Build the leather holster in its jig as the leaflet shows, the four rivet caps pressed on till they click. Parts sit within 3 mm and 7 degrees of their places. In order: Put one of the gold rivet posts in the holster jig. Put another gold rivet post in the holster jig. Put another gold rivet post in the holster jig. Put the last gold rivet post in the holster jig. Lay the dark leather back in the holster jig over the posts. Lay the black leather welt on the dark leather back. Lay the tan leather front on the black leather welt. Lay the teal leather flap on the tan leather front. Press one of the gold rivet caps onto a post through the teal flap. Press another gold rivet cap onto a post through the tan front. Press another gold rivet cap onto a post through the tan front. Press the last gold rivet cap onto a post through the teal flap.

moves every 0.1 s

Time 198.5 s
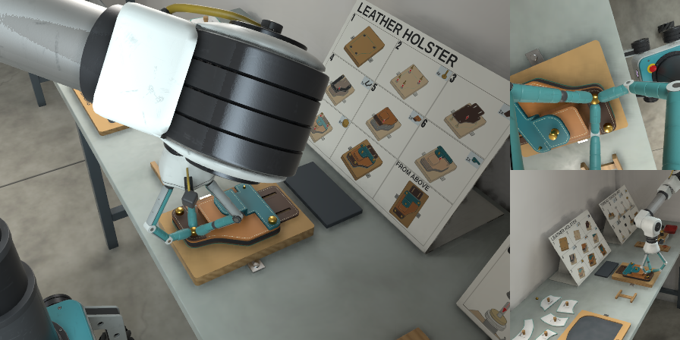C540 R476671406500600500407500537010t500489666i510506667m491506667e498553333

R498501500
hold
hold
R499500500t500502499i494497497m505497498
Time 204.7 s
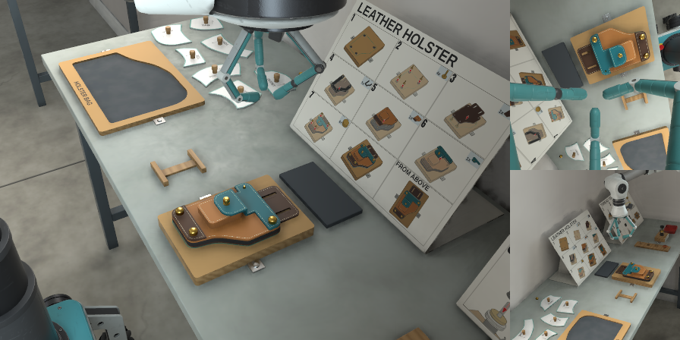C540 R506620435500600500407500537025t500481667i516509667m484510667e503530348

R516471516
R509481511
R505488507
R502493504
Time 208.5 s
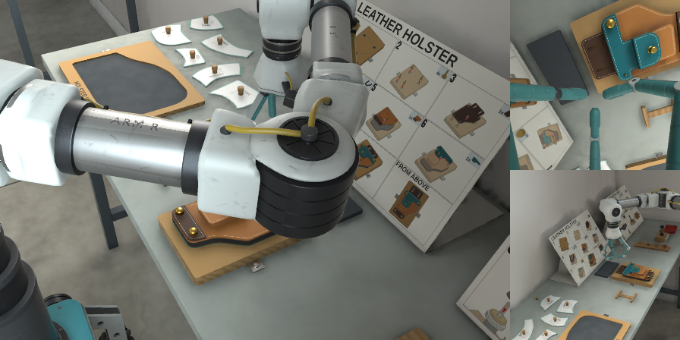C540 R511652440499600500407499537025t500481667i516509667m484510667e510586353

B505534500
B507546500
B508554500
B509560500
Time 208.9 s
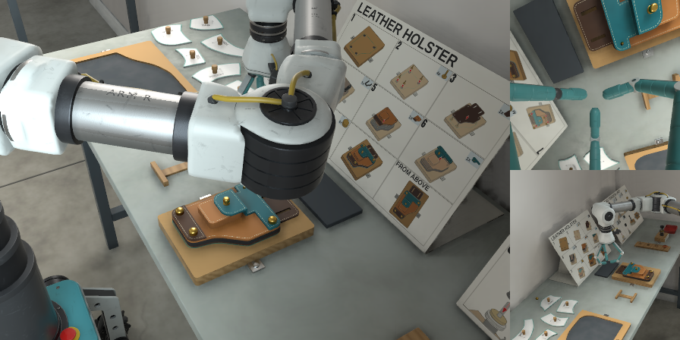C540 R505652458499600500407499537025t500481667i516509667m484510667e505586371

B510563500
B510564500
B510562500
B509558501
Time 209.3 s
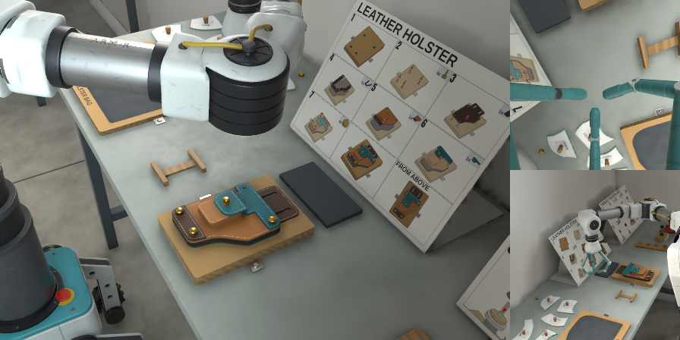C540 R496652484500600500407500537025t500481667i516509667m484510667e495586396

B508551501
B506541500
B505530500
B503518500
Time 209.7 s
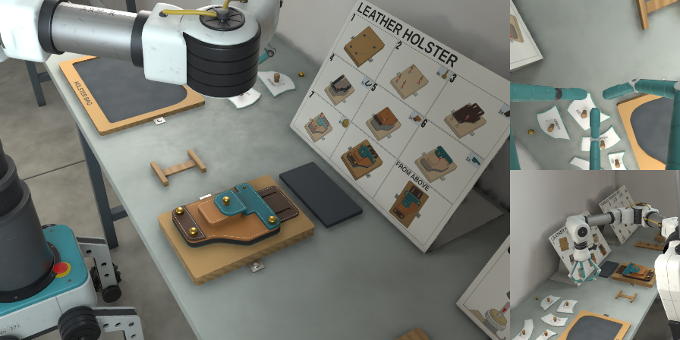C540 R489652502500600500407500537025t500481667i516509667m484510667e489586412

hold
hold
hold
hold
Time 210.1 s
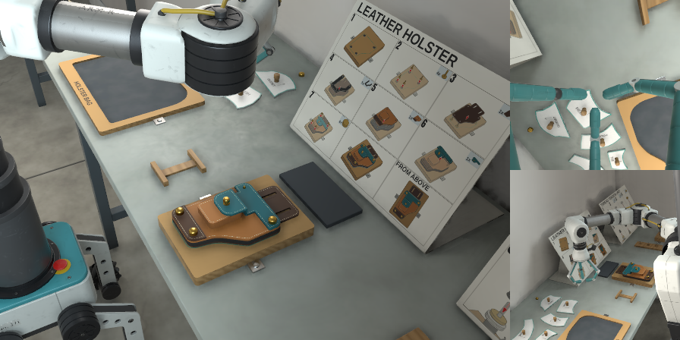C540 R490652502499600500407499537025t500481667i516509667m484510667e488586413

hold
hold
hold
hold
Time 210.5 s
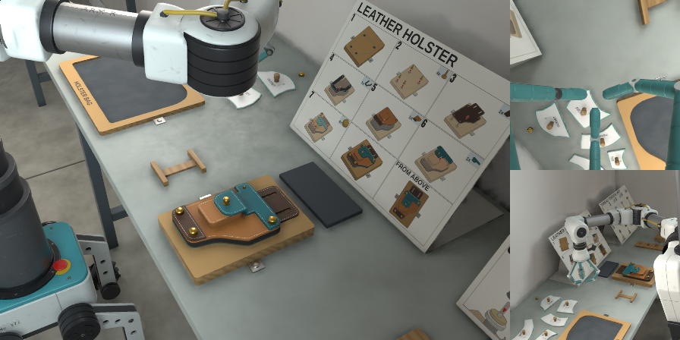C540 R489652503499600500407499537025t500481667i516509667m484510667e489586414

hold
hold
R503501505
R508504511500499499500
R518509522500498499500
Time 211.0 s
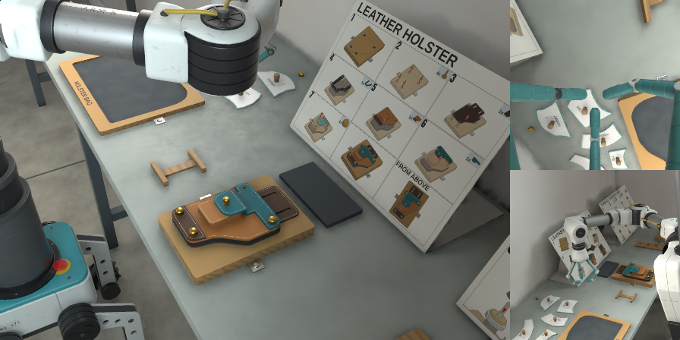C540 R491652504500600500407500537025t500481667i516509667m484510667e489586416

R526513532501496498500
R534517541501495498500
R539520546501495497500
R541521549501495497500
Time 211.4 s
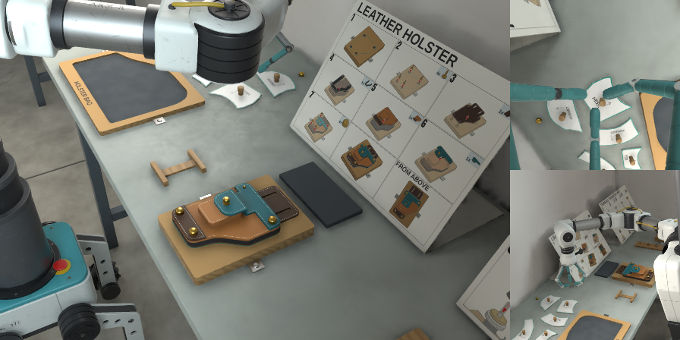C540 R501658516501600501405501532025t500481667i516509667m484510667e490588428

R542521549501495497500
R543521549502495497500
R543521549502495496500
R541521547502495496500
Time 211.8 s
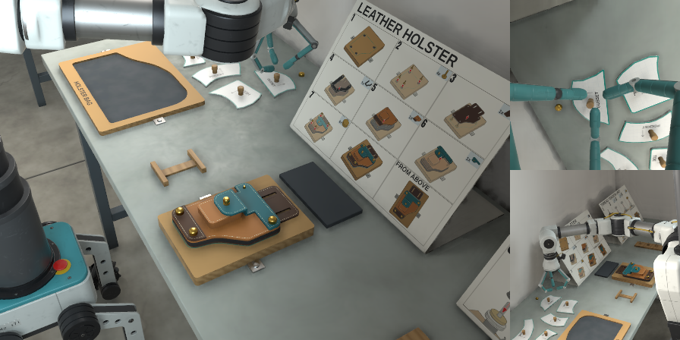C540 R516665533503600502404502527025t500481667i516509667m484510667e488590447

R537519544501495496500
R529515535501496497500
R522510526501497497500
R514506516
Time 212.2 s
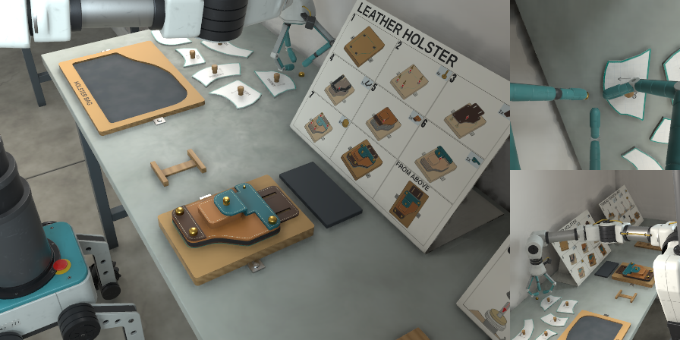C540 R528672546505600502402504522025t500481667i516509667m484510667e483592465

R508503510
R504501505
hold
hold
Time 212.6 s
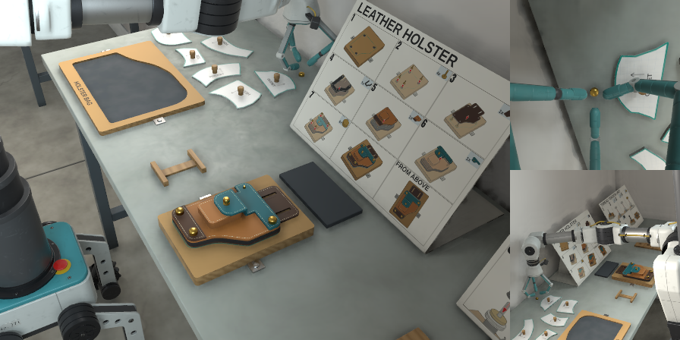C540 R530673549506600503402505521025t500481667i516509667m484510667e482592469

hold
R498504501
R498509502
R498514503
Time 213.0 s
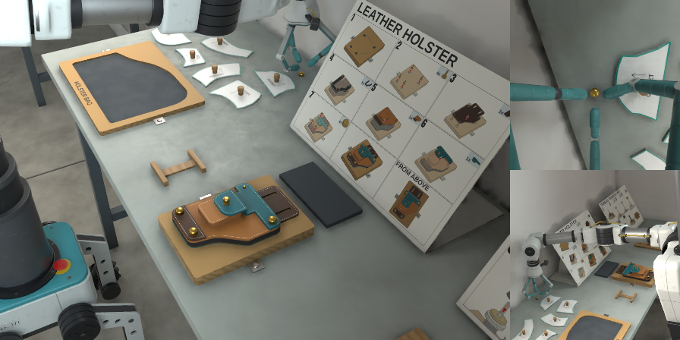C540 R530674549506600503402505521025t500481667i516509667m484510667e481592469

R499515502
R499514502
R499511501
R499508500
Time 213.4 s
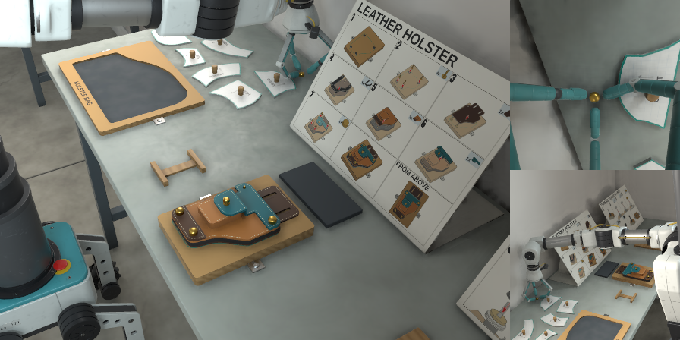C540 R530679550506600503402505521025t500481667i516509667m484510667e480595471

R499504500
hold
R499500500
hold
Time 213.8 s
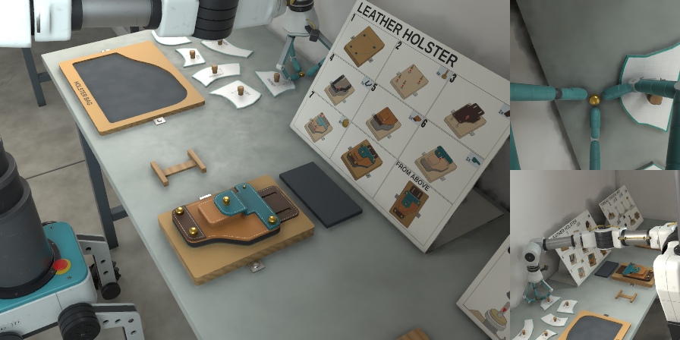C540 R531681550506600503402505521025t500481667i516509667m484510667e480595472

Rt500503500i498499501m502499500
Rt500505500i496498501m504498500
Rt500505500
Rt500505500i496498500m504497500
Rt500505500i496498500m504497500
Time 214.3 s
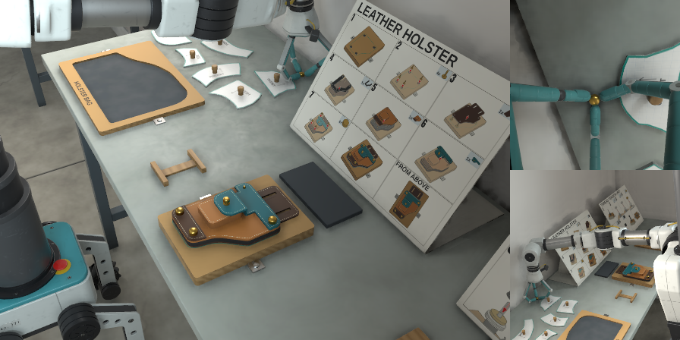C540 R531681550506600503402505521015t500487667i512507667m488507667e480595472

Rt500505500i496498500m504497500
Rt500501500i500500501m501500500
Rt500502498i498499499m503498498
Rt500505496i495497496m506496496
Rt500507495i493496495m508495495
Rt500505498i495497497m506496497
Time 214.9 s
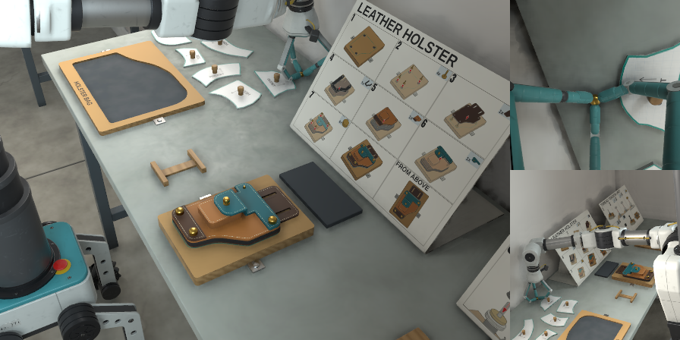C540 R531681550506600503402505521010t500490666i510506666m490506667e480595472

R498497500t500503499m505497497
R498495500
R499491500
R499487500
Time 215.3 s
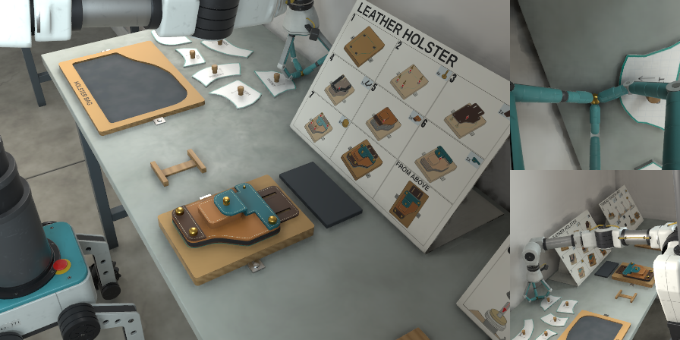C540 R531679550506600503402505521009t500490666i510505666m490506667e480595471

R498483500
R498483500t500504498i494497497m506496496
R498485500m507496496
R499489500
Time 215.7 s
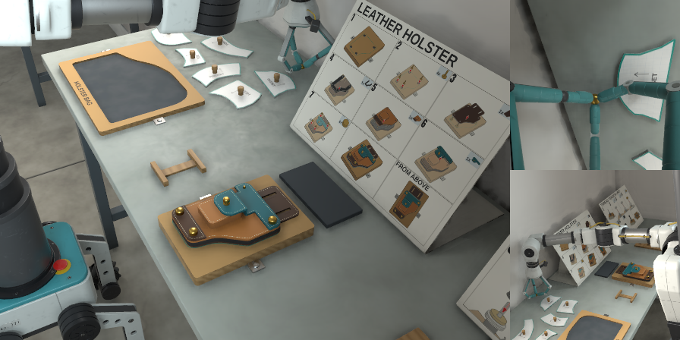C540 R531675550506600503402505521009t500490666i510505666m490506667e481593470

R498493500i493497496
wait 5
R498498500
hold
hold
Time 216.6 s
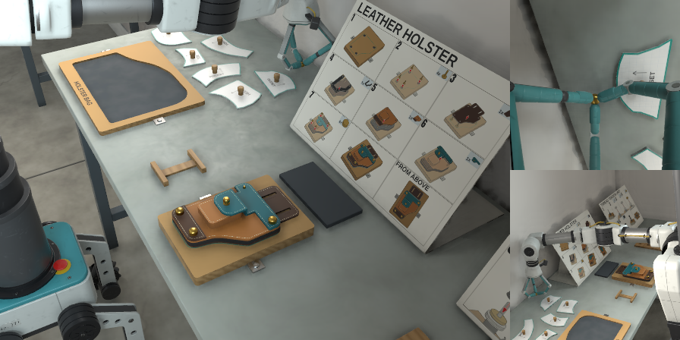C540 R530673550506600503402505521009t500490666i510505666m490506667e481592470

R496495496
R492492491500502500500
R485490478500504500500
R478490466500507501500
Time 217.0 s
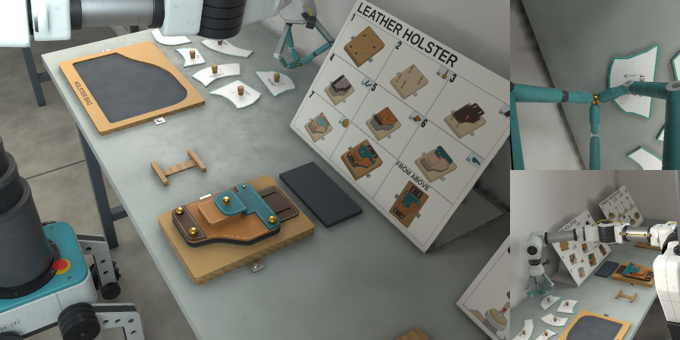C540 R528671546507600503403506524009t500490666i510505666m490506667e483591465

R471491454500508501500
R467493447500510502500
R465494444500510502500
R465495443500511503500
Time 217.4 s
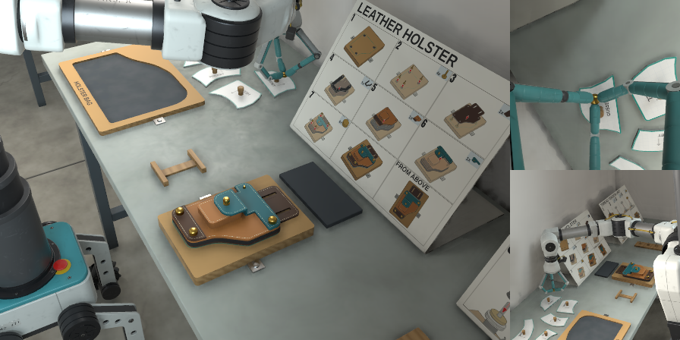C540 R517669528506600503406505534009t500490666i509505666m490506667e489592443

R465495443500511503500
R466496441499511503500
R469496440499511502500
R472496439499511502500
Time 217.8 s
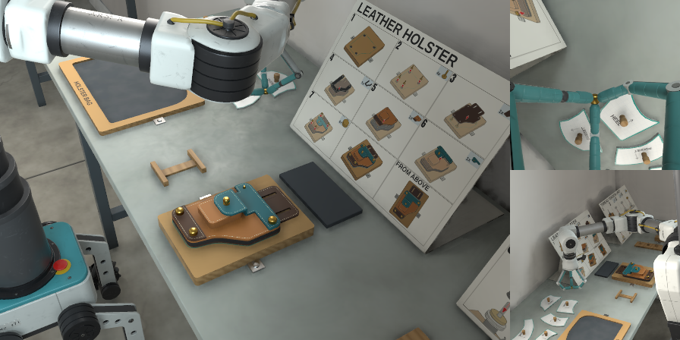C540 R507668508505600503411503546009t500490666i509505666m490506667e489593421

R476495438499511502500
R478496437499511503500t500503499i492497495m508497495e486493440
R482495436499511502500
R485495436499511502500
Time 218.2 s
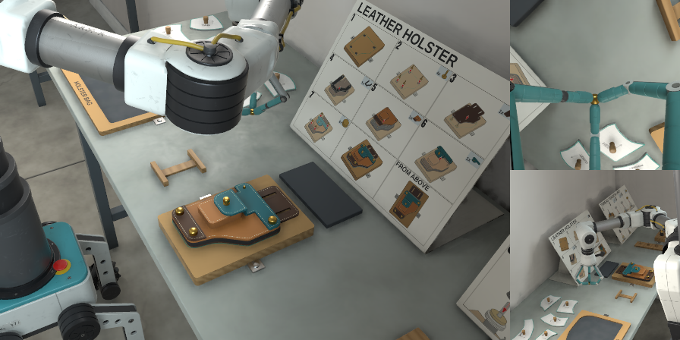C540 R500667486504600502418502558009t500490667i509505666m490506667e484591400

R488495435499511502500
R492496435499510502500
R495496435499510502500
R496496435500511502500
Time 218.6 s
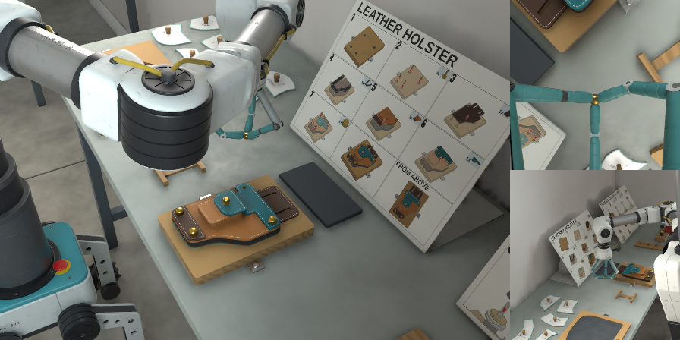C540 R497666464502600501426501567009t500490667i509505666m490506667e475588379

R497495435500511502500
R498495436499511501500
R498495443499509501500
R497497453499507501500
